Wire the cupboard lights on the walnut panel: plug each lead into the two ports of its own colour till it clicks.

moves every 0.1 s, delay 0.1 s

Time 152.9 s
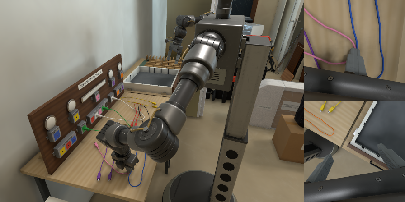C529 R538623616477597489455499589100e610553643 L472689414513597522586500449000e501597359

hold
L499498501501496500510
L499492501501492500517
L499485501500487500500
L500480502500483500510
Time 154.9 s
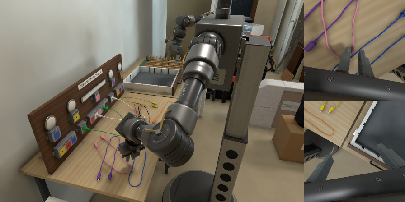C529 R538623616477597489455499589100e610553643 L472680423483595526585501553018e511594352

hold
hold
L498506502501499499500
L496512504501498499500
L494516506501497500500
L493518507500496500500
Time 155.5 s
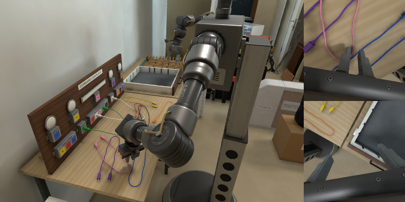C529 R538623616477597489455499589100e610553643 L472682424484595526584500554018e511596353

L494517506500496500500
L495515505500497500500
L497509503
hold
hold
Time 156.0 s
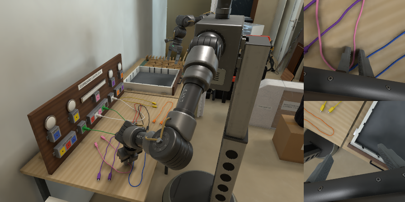C529 R538623616477597489455499589100e610553643 L469690426482595525581499559018e512604358

L500500500500500500482
hold
hold
hold
hold
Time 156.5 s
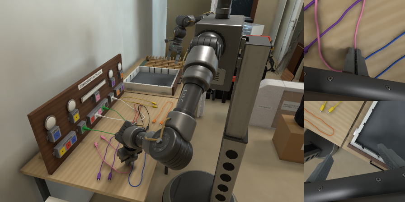C529 R538623616477597489455499589100e610553643 L469690427482595525581499559003e512604358

hold
L499495501501503501500
L497488503501506501500
L495481505502510501500
L494477506503513502500
L494474505504516502500
L495472505504517502500
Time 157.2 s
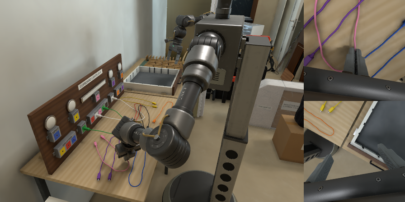C529 R538623616477597489455499589100e610553643 L467683428484594530588500548003e509600356

L495470506504517501500
L495469506504517501500
L496468505504518501500
L497466505503519500500
L498464505503520500500
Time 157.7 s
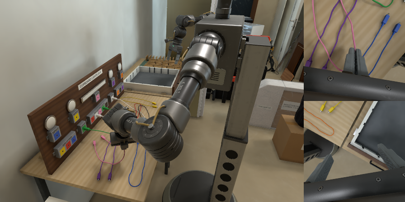C529 R538623616477597489455499589100e610553643 L465668431492591540598500519003e503590354

L498463505503521500500
L499462504503522500500
L499461504503522499500e481482505
L500460504503522499500e478477506
L500459504503522499500e478478507
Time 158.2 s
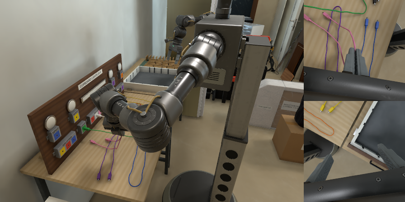C529 R538623616477597489455499589100e610553643 L464649433509589545598500481003e495582355

L500458504503521498500e479480509
L500457504503519498500e479478510
L500460503502517498500e482472508
L500463502502515499500e482465507
L500463502502513499500e485463506
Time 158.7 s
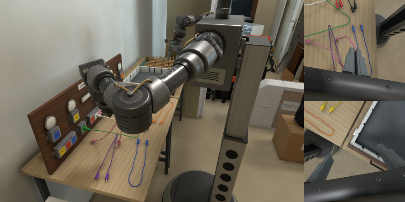C529 R538623616477597489455499589100e610553643 L464628435526586543586500449003e485570360

L500462503502512499500e487461506
L500463503502511498500e489462508
L500460502502511498500e491459509
L500457502502512498500e491456512
L500456502501513498500e492453513
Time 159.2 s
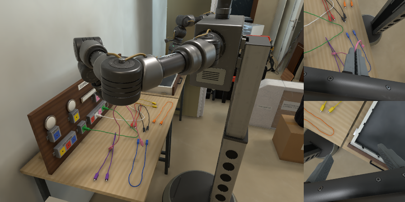C529 R538623616477597489455499589100e610553643 L464608436537584539573500431003e479550363

L501456503501513498500e494451516
L501460503501511499500e497455516
L500469502501508499500e499465513
L500481500501505499500e500477510
L500492499
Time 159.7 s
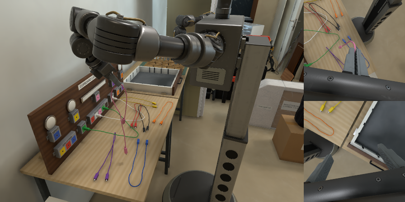C529 R538623616477597489455499589100e610553643 L465588438547582533558500418003e477528371

hold
hold
L500500500
hold
hold
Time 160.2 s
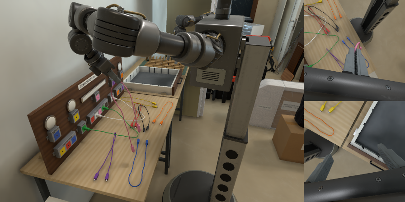C529 R537623616477597489455499589100e610553643 L464586437548582532556500417003e477525372

hold
hold
hold
hold
hold
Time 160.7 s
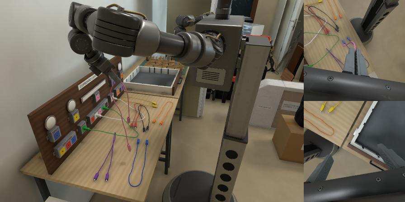C529 R538623616477597489455499589100e610553643 L464586438548582532556500417003e477525372

hold
hold
hold
hold
hold
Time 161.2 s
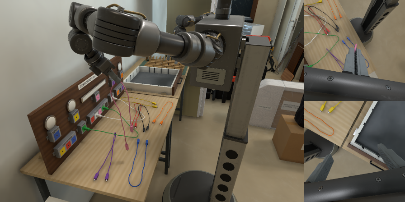C529 R538623616477597489455499589100e610553643 L464586438548582532556500417003e477525372

hold
hold
hold
hold
hold
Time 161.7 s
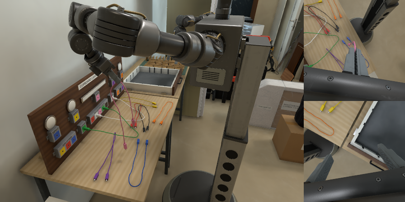C529 R538623616477597489455499589100e610553643 L464586438548582532556500417003e477525372

hold
hold
hold
hold
hold
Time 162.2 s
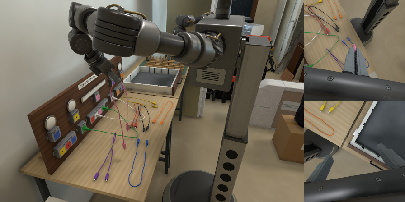C529 R538623616477597489455499589100e610553643 L464586438548582532556500417003e477525372

hold
hold
hold
hold
hold
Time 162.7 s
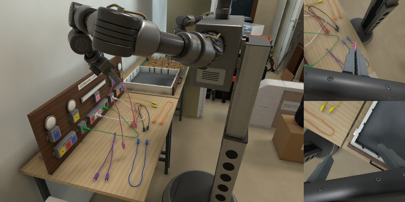C529 R538623616477597489455499589100e610553643 L464586438548582532556500417003e477525372

hold
hold
hold
hold
hold
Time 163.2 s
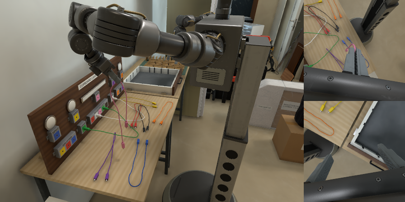C529 R538623616477597489455499589100e610553643 L464586438548582532556500417003e477525372

hold
hold
hold
hold
hold
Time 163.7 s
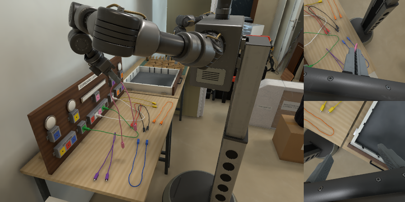C529 R538623616477597489455499589100e610553643 L464586438548582532556500417003e477525372

hold
hold
hold
hold
hold
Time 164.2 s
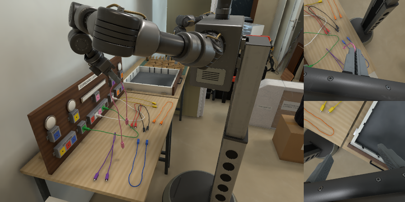C529 R538623616477597489455499589100e610553643 L464586438548582532556500417003e477525372

hold
hold
hold
hold
hold
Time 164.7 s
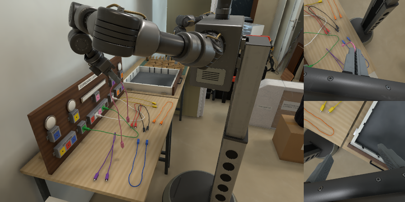C529 R538623616477597489455499589100e610553643 L464586438548582532556500417003e477525372

hold
hold
hold
hold
hold
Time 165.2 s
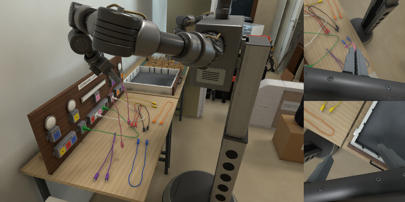C529 R538623616477597489455499589100e610553643 L464586438548582532556500417003e477525372

hold
hold
hold
hold
hold
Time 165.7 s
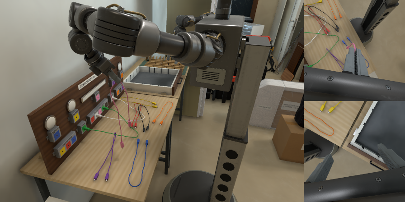C529 R538623616477597489455499589100e610553643 L464586438548582532556500417003e477525372

hold
hold
hold
hold
hold
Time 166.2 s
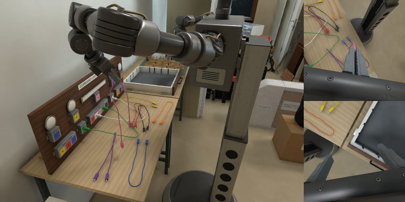C529 R538623616477597489455499589100e610553643 L464586438548582532556500417003e477525372

hold
hold
hold
hold
hold
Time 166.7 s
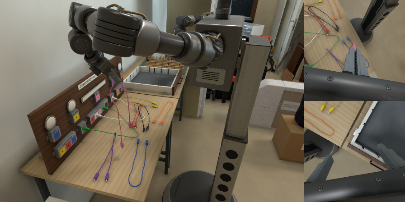C529 R538623616477597489455499589100e610553643 L464586438548582532556500417003e477525372

hold
hold
hold
hold
L494501501499499501500
L487503501498497501500e497495505
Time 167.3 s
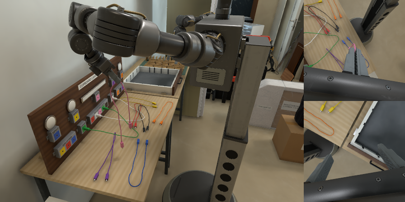C529 R538623616477597489455499589100e610553643 L464586438548582532556500417003e477525372

L477505502498494502500e497489509
L469507503497491504500e497486511
L463508503496489505500e494490513
L460509503496488505500e490495516
L459510503496488505500
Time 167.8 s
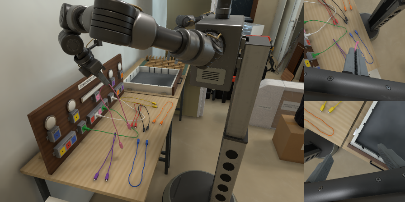C529 R538623616477597489455499589100e610553643 L450589439539586534567499426003e475520377

L459509503496488505500
L459509504495488504500
L459510504495488504500
L461512504495489504500
L465516504495489504500
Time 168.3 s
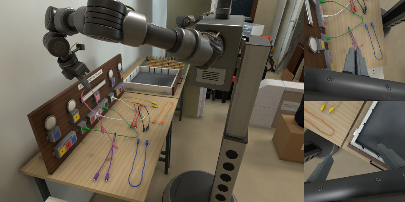C529 R538623616477597489455499589100e610553643 L429594441525591534581499442003e468521387

L474522503495490504500
L484528501495492503500
L494532499496494503500
L502534498497495502500
L511536495498495501500
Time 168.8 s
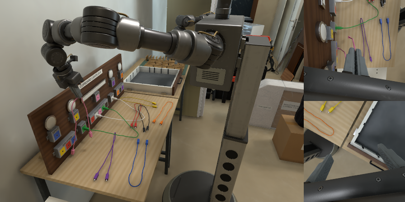C529 R537623616477597489455499589100e610553643 L419608443516595529589499454003e463527393

L520536492499496501500
L526537489500497501500
L529535487500497500500
L530535487500497500500
L531536488500497500500
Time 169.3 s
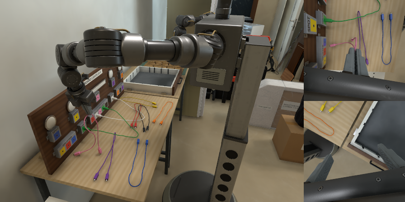C529 R538623616477597489455499589100e610553643 L431626437513595528592499460003e466538382

L531536488
L530536488500498500500
L530536487500498500500
L530535487
L531535486501499500500
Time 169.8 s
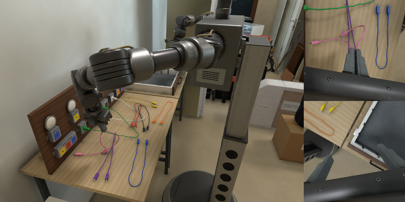C529 R538623616477597489455499589100e610553643 L446645431511595528593500464003e473548370

L530535486
L530535486
L530535486
L531535486
L531536485e513520490
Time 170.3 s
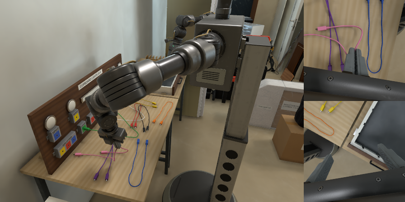C529 R538623616477597489455499589100e610553643 L461663423511595529593500464003e479557363

L530535485e513520491
L529534486
L528533487500500500500
L525530488e508516496
L519522491e508513496
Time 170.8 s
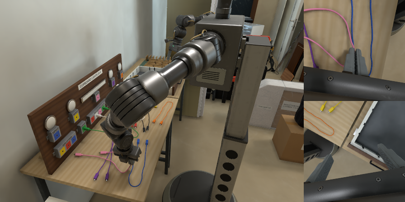C529 R538623616477597489455499589100e610553643 L476681416512595529593499464003e484566359

L514515494
L507507497
hold
L500500500
hold
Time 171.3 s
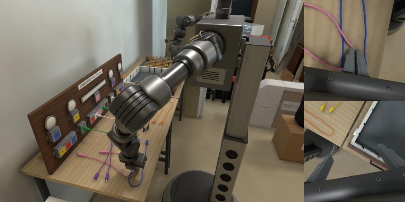C529 R538623616477597489455499589100e610553643 L481687413511595529593500464003e487570358

hold
L500500500500500500519
hold
hold
hold
L500495500500500500503
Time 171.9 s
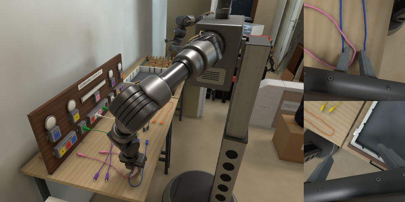C529 R538623616477597489455499589100e610553643 L481687413512595529593500464022e487570358

L500487500501500499500
L500476500503500499505
L500466500505500498500
L500463500505500498500
L501471500504500499500
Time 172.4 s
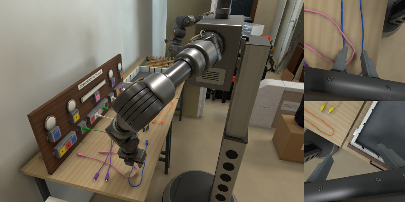C529 R537623616477597489455499589100e610553643 L481678414513594533593499464030e491566354

L500481500503500499500
L500492500
L499498500501500500503
L500501500500500500500
hold
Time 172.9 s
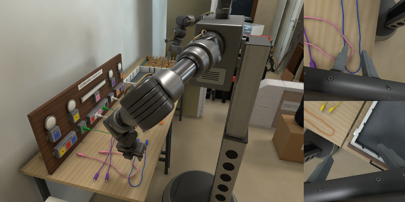C529 R538623616477597489455499589100e610553643 L481669413514592537593500464030e495562350

hold
hold
L497499502500496500500
L493498505500491500500
L487497509500483500500
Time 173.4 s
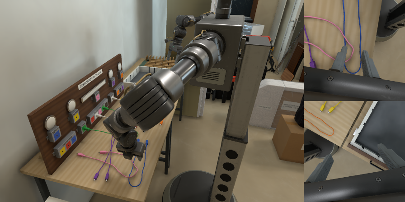C529 R538623616477597489455499589100e610553643 L480669414513592537595500468033e495562350

L482497513499476500500
L478496516499471500500
L476495518499468500500
L474495519500466500500
L475495518500466500500
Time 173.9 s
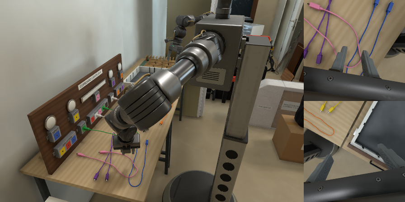C529 R538623616477597489455499589100e610553643 L470667422495593538599499514033e494563351

L474495518499465500500e482504513
L474495518499465500500e478503516
L474495519499466500500e474504521
L475495519500466499500
L474495519500466499500
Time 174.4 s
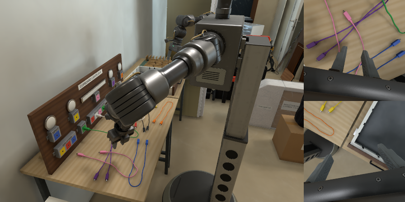C529 R538623616477597489455499589100e610553643 L457665431475593527573500568033e485565359

L474495518499466500500
L474495519499465500500
L474497518500466499500e465500546
L476505516500470499500
L479513512500477499500
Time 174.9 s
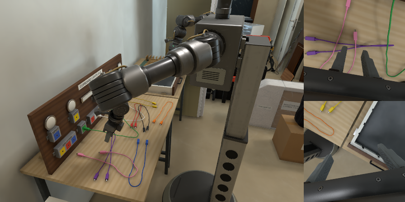C529 R538623616477597489455499589100e610553643 L444663441465593509522499598033e469567378

L486519506500486500500
L493519501
L498512499
L500504500500500500500
L500500501
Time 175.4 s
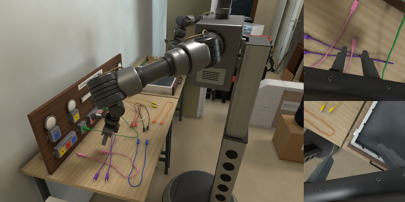C529 R538623616477597489455499589100e610553643 L439671443465594502505499600033e463572389

hold
hold
L499507500
L497515500499499501500
L496524500
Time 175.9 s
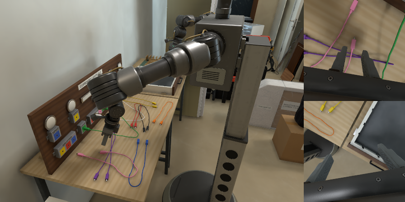C529 R538623616477597489455499589100e610553643 L439672444465594502505499600033e463572389

L494528500500499502500
L495528500e501515507
L495524500
L496520500
L497517500
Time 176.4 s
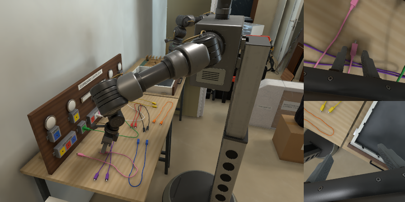C529 R538623616477597489455499589100e610553643 L436686444463593501503500600033e464580393

L498510500
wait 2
L500499500500500500467
hold
L500500500
hold
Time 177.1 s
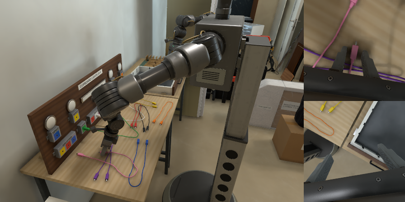C529 R538623616477597489455499589100e610553643 L435689444463593501503500600033e464583394

hold
hold
hold
hold
L504492500
L507484500
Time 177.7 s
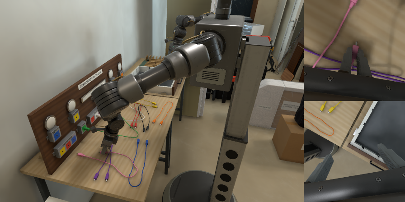C529 R538623616477597489455499589100e610553643 L435689444463593501503500600012e464583394

L511474500
L513470500e498482493
L512471499
L509479500
L505489500
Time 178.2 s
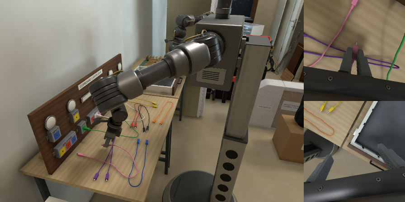C529 R538623616477597489455499589100e610553643 L441676444463593502503500600012e464576390

hold
hold
L500500500
hold
L502495500
L503487500
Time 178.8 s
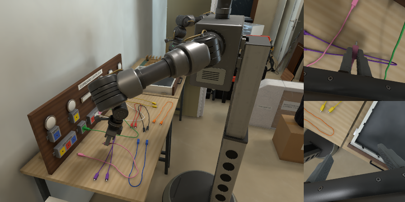C529 R538623616477597489455499589100e610553643 L442674444463593501503500600012e464575390

L506479506500503500500
L511475518500509500500
L514478532500516500500
L513485544500522500500e488493525
L510492551500525500500
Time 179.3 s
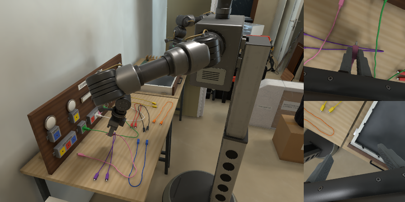C529 R538623616477597489455499589100e610553643 L447664453463593507519500598012e462571392

L507495553500526501500
L504497553500526501500
L501498553501526502500
L498500554502525502500e493503528
L494501555502525502500
